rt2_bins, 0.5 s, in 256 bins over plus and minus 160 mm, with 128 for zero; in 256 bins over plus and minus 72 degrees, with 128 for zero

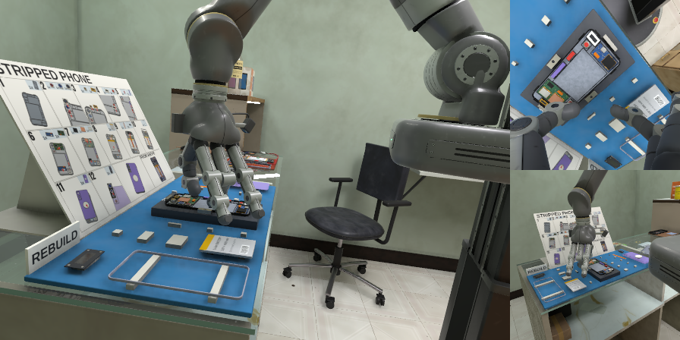R 471 254 58, -1 1 -100, -85 53 1, 48, tips 0 -36 160, 30 125 157, 0 35 163, -30 125 157. Base. Camera 192 749 240, 34 -92 -21, -93 -37 10

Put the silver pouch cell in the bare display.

0 76 171 121 128 127 65 167 128 128 128 128 128 128 128 128 128 128 128 128 128 128 128
